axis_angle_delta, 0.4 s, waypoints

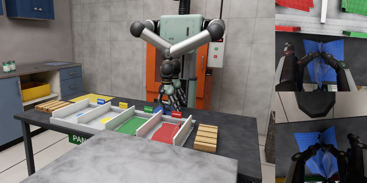R 352 34 50, 0 0 -100, 5 100 0, 0, tips 0 -11 144, 23 78 145, 0 6 144, -23 84 143. L 534 35 50, 0 0 -100, -5 -100 0, 0, tips 0 8 144, 23 -84 143, 0 -10 144, -23 -77 145. Base. Camera 1717 366 460, -89 -39 -25, -40 92 1

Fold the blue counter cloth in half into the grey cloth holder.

right position: 0.0 0.0 0.6; thumb: 0.0 1.4 -0.7; index: 0.0 0.0 0.0; middle: 0.0 -1.7 -0.9; ring: 0.0 0.5 -0.4
left position: 0.0 0.1 0.6; thumb: 0.0 -1.3 -0.7; index: 0.0 -0.5 -0.4; middle: 0.0 1.8 -0.9; ring: 0.0 -0.1 0.0
base: 0.0 0.0 0.0
